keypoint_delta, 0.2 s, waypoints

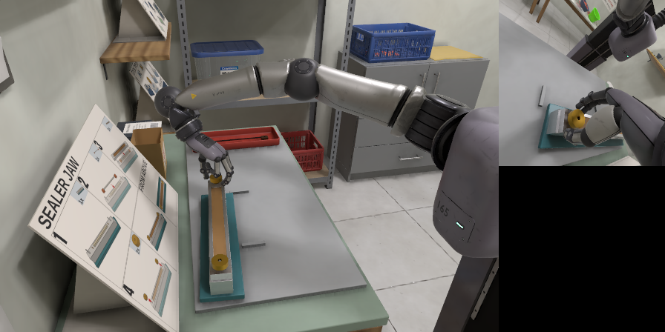R -84 455 725, 0 100 -1, 90 0 -44, 37, tips 13 14 105, 20 64 105, 5 64 105, -8 34 55. Base. Camera 544, -1 51 86, 100 1 0

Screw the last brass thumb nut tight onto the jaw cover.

R499499499492500464510501542t500500500i500500500m500499500r500500500
